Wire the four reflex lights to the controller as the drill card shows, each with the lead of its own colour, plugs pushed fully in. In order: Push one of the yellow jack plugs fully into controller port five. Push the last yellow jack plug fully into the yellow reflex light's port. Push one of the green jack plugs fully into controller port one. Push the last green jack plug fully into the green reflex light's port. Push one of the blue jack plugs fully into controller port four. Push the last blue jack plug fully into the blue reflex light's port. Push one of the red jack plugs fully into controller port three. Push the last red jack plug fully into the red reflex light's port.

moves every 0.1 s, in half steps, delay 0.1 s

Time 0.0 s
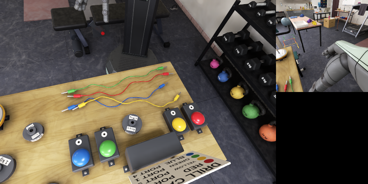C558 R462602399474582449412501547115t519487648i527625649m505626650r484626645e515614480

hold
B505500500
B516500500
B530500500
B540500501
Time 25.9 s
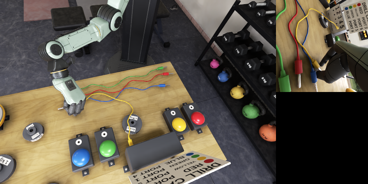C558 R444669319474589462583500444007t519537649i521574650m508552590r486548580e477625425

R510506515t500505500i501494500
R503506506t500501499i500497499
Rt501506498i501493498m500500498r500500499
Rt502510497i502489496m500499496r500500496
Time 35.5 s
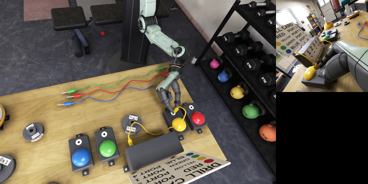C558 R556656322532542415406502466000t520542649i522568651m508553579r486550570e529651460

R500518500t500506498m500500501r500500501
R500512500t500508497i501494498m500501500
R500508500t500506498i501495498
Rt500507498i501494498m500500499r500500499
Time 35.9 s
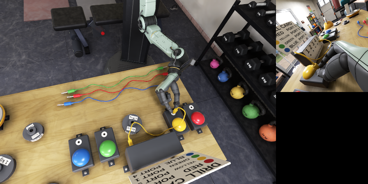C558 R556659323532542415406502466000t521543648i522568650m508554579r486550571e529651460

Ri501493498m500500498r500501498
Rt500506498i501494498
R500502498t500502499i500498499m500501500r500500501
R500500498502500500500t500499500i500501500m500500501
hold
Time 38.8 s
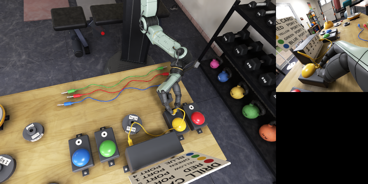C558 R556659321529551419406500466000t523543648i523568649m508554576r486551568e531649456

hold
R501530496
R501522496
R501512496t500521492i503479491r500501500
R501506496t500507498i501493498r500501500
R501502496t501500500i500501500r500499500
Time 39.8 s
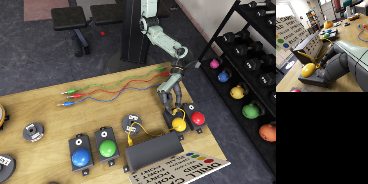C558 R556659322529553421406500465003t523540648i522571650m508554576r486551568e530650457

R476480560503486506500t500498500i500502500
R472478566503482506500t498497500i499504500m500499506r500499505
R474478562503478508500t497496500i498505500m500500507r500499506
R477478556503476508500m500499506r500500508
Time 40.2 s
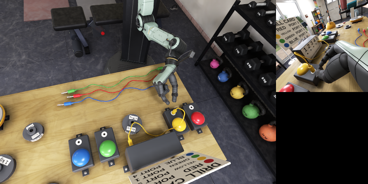C558 R552655333535556425410498456006t523538648i522573649m508553577r487550569e525653467

R480480547503472510500t498498501i499503501r500499507
R485478540506468511500m500500503
R489478536506466511500r500499503
R488480534506466511500m500500503
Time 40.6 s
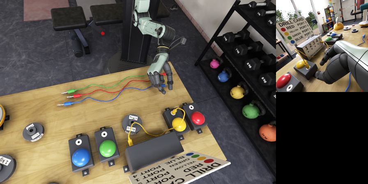C558 R548650346547562438425493435011t520535649i521578650m508553584r487549578e519655479

R488480534504466512500m500500503
R488480534504464512500
R490482534506464511500m499500503
R490488532506466511500
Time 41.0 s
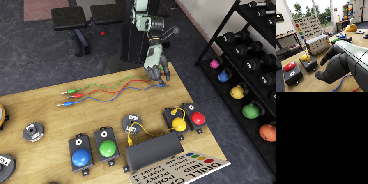C558 R546646354556569454445489417011t520535649i521578650m508553587r487549579e517655482

R490494532506466513500
R490498532506466513500m500500501
R490504532506466511500
R490508534506466511500
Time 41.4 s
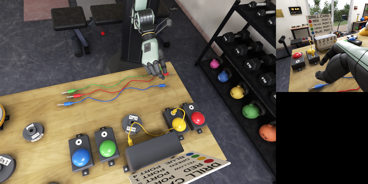C558 R544645361559575470467488406011t520535649i521578650m508552589r487549579e517655480

R492512533506466511500
R492516531506464511500
R492522531506464513500
R492526531508466513500
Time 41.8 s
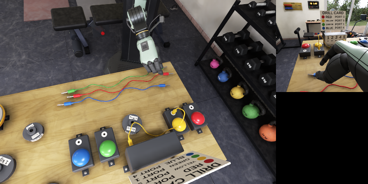C558 R542648371557582491497490400011t520535649i521578650m508552590r487549579e516654476

R492528533508466511500
R492528533506466511500
R494526531506468511500
R495522527505472509500
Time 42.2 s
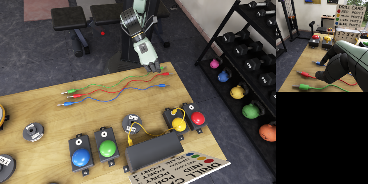C558 R540654378550586506521495402011t520535649i521578650m508552590r487549579e515654474

R495518521505478507500
R496514515503484506500
R499508508503492504500
hold
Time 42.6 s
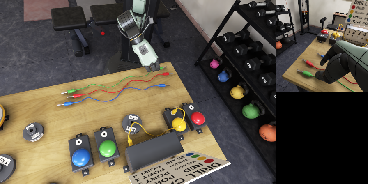C558 R539658383543589517538499407011t520535649i521578650m508552590r487549579e514654472

hold
hold
R515508510
R531518522
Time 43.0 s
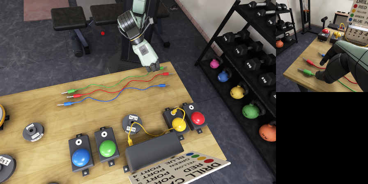C558 R540659385542589518539500408011t520535649i521578650m508552590r487549579e514654473

R538524527500502500500
R536524526
R524524517498502500500
R511526509t500503500i500497500
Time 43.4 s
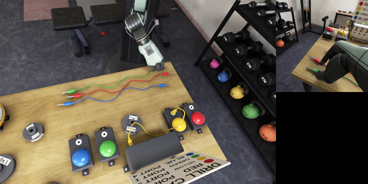C558 R547664390542589517537500407011t520535649i521578650m508552590r487549579e516655482

R503528504t500506500i501494500
R500526500t500506500
R500514500t500506500i501494500
Rt499506500i500494500
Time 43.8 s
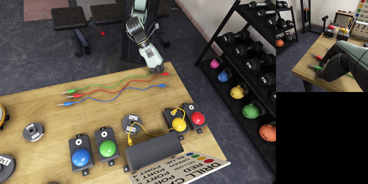C558 R547669390542589517537500407003t521540649i522572650m508552590r487549579e517655485

Rt499506500i500494500
Rt499504499i500497499
Rt499508497i501493497m500500498r500500499
R502508500t500512495i502490496m500500496r500500496
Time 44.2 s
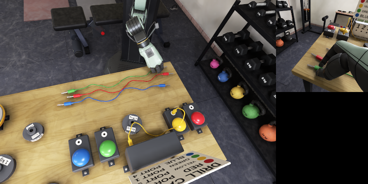C558 R547669390542589517537500407001t521541650i521569650m508552589r487549579e517655485

Rt500514495i502489496
Rm500500496r500500496
R502502498500502500500m500500496r500500497
R502484498502508500500m500500496r500500497
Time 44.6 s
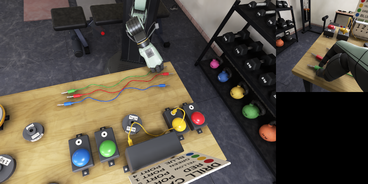C558 R547669390542589517537500407000t521541649i522568650m508553584r487549574e517655485

R500464498504514497500m500500496r500501497
R497452496504520497500t501510497i501493498m500500496r500501497
R497454490504522497500t501511497i501492497r500501497
R495462478506524497500t501512497i501490497m500500497r500501497
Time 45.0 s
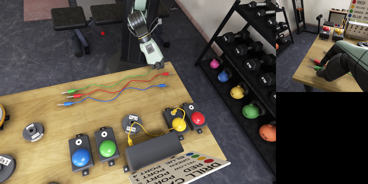C558 R547661389545588514525502403000t520542649i522569650m508553580r487550571e517655484

R491470465508528499500t502513496i502489496m500501497
R489482451508532499500r500501498
R486492439508534497500m500501498r500501499
R485496435508534497500
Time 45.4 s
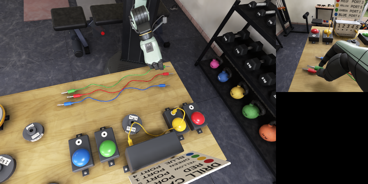C558 R545655378550586507500509400000t520542649i522569650m508554576r487551568e516654475

R485498433508536497500
R485498433506536497500
R485498435506536499500
R485498435508536499500
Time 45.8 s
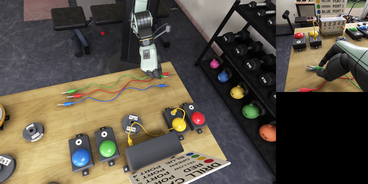C558 R542655365552585500476514404000t520543649i522569650m508554576r487551568e516653467

R485498435508536497500
R485498435508536497500
R487496435508536499500
R487496435506536499500
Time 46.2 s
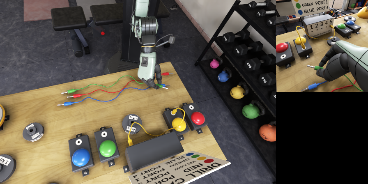C558 R539654350553584491452521415000t520543649i522569650m508554576r487551568e518650456

R487498435506536499500
R485498435508536497500
R485496435508536497500t503513496
R487496435508536499500
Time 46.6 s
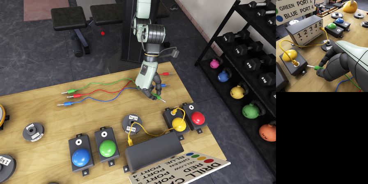C558 R536654334551584481431528433000t520543649i522569650m508554576r487551568e520645443

R489498435508534499500
R492498437506532499500
R494500442506530499500
R502504451504524497500
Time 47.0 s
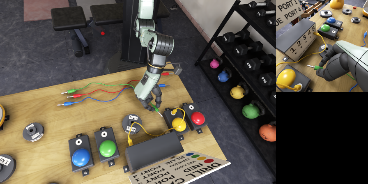C558 R533654318546585473416533458000t520542649i522569650m508554576r487551568e523636427

R511508458502518500500
R513510464502514500500
R514510470502512500500
R508506483
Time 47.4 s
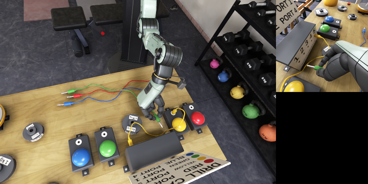C558 R536656310543585470411534469000t520542649i522569650m508554576r487551568e526630420

R503500496t503511497i501491497
Rt503510498i501492498
Rt502506499i500495499m500500501
Rm500499502r500500501
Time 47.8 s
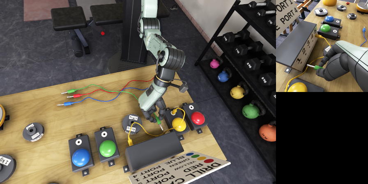C558 R536656309543585470411534469000t521543649i522570650m508554576r487551568e526629419

R500500498t501506498m500499503r500499502
R505500489502504500500
R510498481502508500500
R511498478502508500500
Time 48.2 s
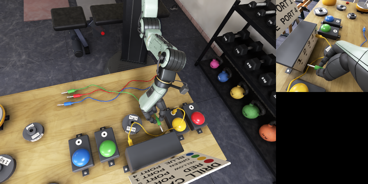C558 R537656307543585469411534471000t521543649i521570651m508553578r487550569e527629418

R512500480502506500500
R508500483
R506498485
R506498485m500500501r500500501
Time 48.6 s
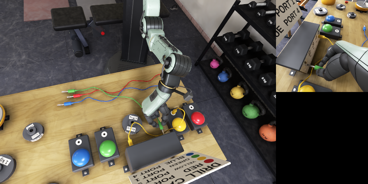C558 R539656303542585469410535475000t521543649i521570651m508553579r487550569e529624413

R506498485
R506500485
R504500487
R503500492i501493498
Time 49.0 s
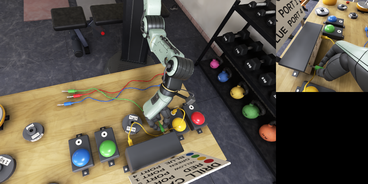C558 R540656300542585469410535475000t520543649i521570651m508553579r487550570e529621411

Rt501504499
Rt500505499i501494498
R502504500m500500499
Rt500504499i500496499
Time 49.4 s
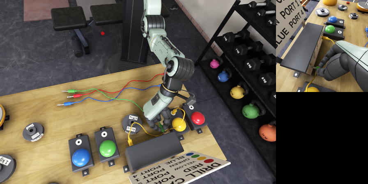C558 R540655299542585469410535475000t521544648i522568650m508553579r487550570e530621411

Rt500501500i500499500m500501500
R502506502498500500500t500499500i500501500m500500501
R501508504492500499500
R501510508489500495500t500499500i500501500
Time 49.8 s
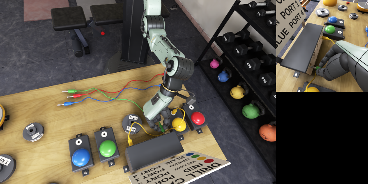C558 R540655299542584466410534474000t521544649i522569650m508553580r487550570e529622412

R500512512487498496500t500498500i500501500
R500514514487498496500t498504499i500496499m500499510r500498509
R500510512487500496500t499515495i502485495m500499507r500498507
R499506510487500496500t501526491i505474490m500500502r500500502
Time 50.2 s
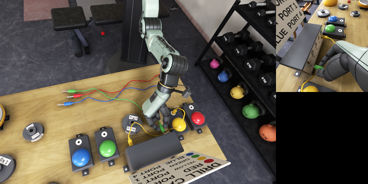C558 R540657301545580459411534470000t522542649i521571651m508552585r487549575e528628417

Rt502532487i506468486m500500496r500500497
Rt501530487i503468485
Rt499530487m500500496r500500497
R500504502m500500496r500501497
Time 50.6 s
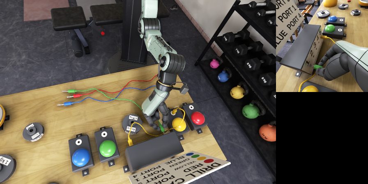C558 R540657301546577456412534468000t522544649i523570650m508552582r487549574e527631421

R500502502t502530487r500501497
R502500500m500500496r500501497
R505500493
R508500487t503530487m500501497r500501497
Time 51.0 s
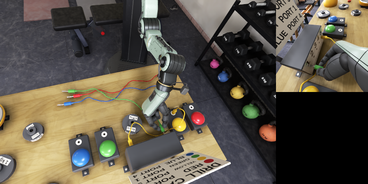C558 R540657301546577456412534469000t520544648i522570650m508552578r487550570e528630420

R512500480
R513500476
R513502476
R515504476
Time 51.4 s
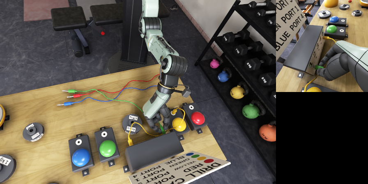C558 R541656298546577456411534469000t519544648i522570650m508553576r487551568e528627417

R512504482
R509504491498498498500
Rt506530487i506469486m500501499r500501500
hold
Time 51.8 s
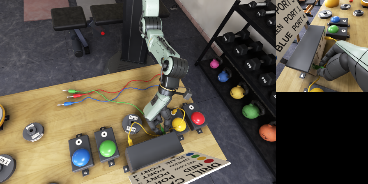C558 R542656297546577456412535469000t519544648i521570650m508553576r487551568e529627416

hold
R507504495
R508504497t505523491i505476490
R506504499t501508498i501492498
R506502499t499500500i499500500
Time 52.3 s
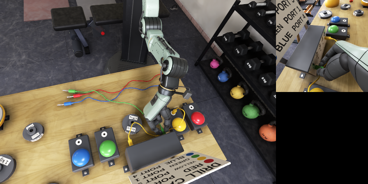C558 R542656297546577456412535469000t520544648i523570651m508554575r487552568e528627417

R506502497t498499500i497500500
R504500499500498502500i499500499
R494482503503492506500t500499500
R483462506506486511500
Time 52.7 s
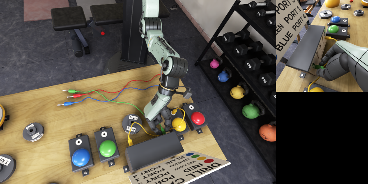C558 R542656297546578457412534467002t520543649i521574651m508554575r487552568e528627417

R467450512506482517500t500496500i499502500
R452450518507478519500t500492500i499506500m500499506r500498505
R436460523507476521500i499505500m500499505r500499506
R425474528509474525500m500499509r500499506
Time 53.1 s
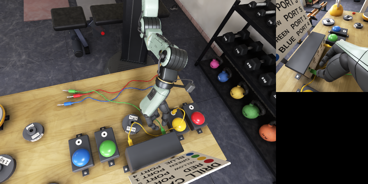C558 R533646301541585467414524455008t519538649i521576650m508553578r487550570e525626415

R416486533509472525500m500500505r500499506
R414490536509472525500m500501505r500499505
R414492538509472525500m500500503r500499505
R416492535509472525500m500500503
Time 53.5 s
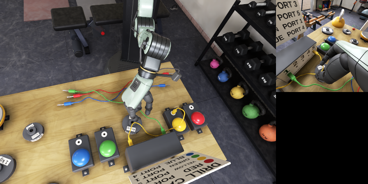C558 R516643308530593479420513441012t519535649i520578650m508553585r487549577e519628417

R416496537509474525500m499500503
R414500538509474525500
R414504536509472525500m500500502
R416506535509472525500
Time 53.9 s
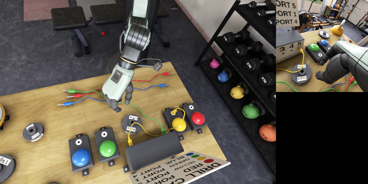C558 R494642318513599491435502424012t519535649i520578650m508553588r487549580e509632421

R416510537509474525500
R416514537509474525500
R414518540509472525500
R414522540509472525500
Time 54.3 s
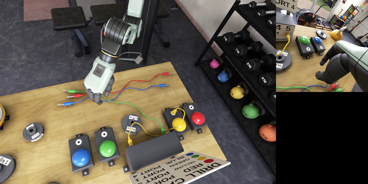C558 R477644325497600499450498413012t519535649i520578650m508553589r487549580e504634425

R416526539509474525500
R416528539508474527500
R414528538508474527500
R416532539509474525500
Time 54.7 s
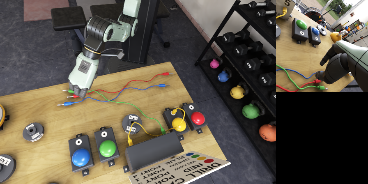C558 R457650334477597503470496405012t519535649i520578650m508553589r487549580e498638433

R420532539509474523500
R426528534507476521500
R443520528506482517500
R462514519506488513500
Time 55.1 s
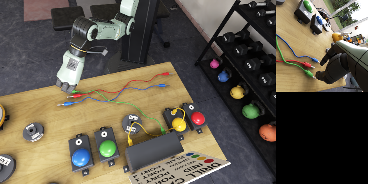C558 R436657343459591502492499400012t519535649i520578650m508553589r487549580e493641441

R481506509
R494502503500498502500
hold
hold
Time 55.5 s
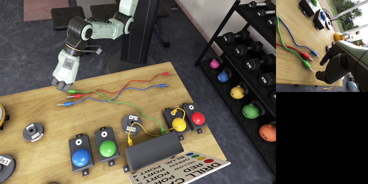C558 R432658345454589502497500400012t519535649i520578650m508553589r487549580e493642442

R516516500t500502500i500497500
R530532500i500496499
R526538501t500507498i501493498m500500498r500500498
R514534500t500502500i500498500m499500500r500499500
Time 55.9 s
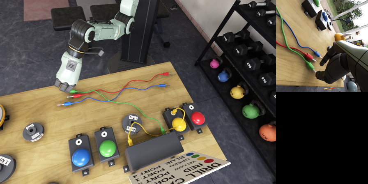C558 R435662345455589502496500400009t520536649i521576650m508553589r487549580e495643444

R506532501t500503501i500498501m500500501
R502528500t500501501i500499501r500500501
R500516500t500504500i501495500
Rt500506500i501495500
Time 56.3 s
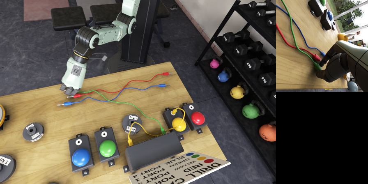C558 R437669345454589502496500400004t520540649i521572650m508553590r487548580e497645446

Ri501495500
Rt501503499i501495499m500500499
Rt501507497i501491497m500500496r500500497
Rt501511496i502488495r500500496
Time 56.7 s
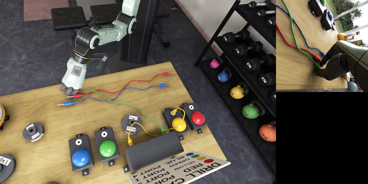C558 R437668345454589501497500400001t519542650i521571651m508553590r487549580e497645446

Rm500500496
R500506502t501512497i502487496m500500496r500500497
R500502502500500498500m500500496r500500497
R500482502497502494500m500500496r500500497
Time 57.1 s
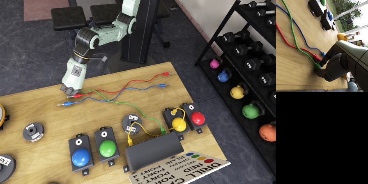C558 R437669345454589501497500400000t519543649i521570650m508553585r487549576e497645446

R498458502494506489500m500500496r500501497
R498442498492508487500t502511496i502489496m500500496r500501497
R499442496492508485500t501508498i501493498m500500497r500501497
R505450493492508483500t501506498i501495498
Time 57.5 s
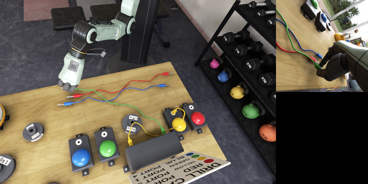C558 R437661345460592499493496400000t519542649i521569650m508553579r487549572e495644445

R508458487489510481500r500501499
R515468478487512478500m500500501
R522480471484514474500r500500501
R528488466484516472500
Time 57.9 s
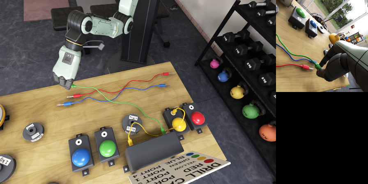C558 R440652342474596494484489402001t519542649i522570650m508553578r487550570e492641441

R529492464482516472500t501507498i501493498
R531492462482516472500
R531492462482516472500t501508498i501492498r500501499
R531492464482516470500t501507498i501493498
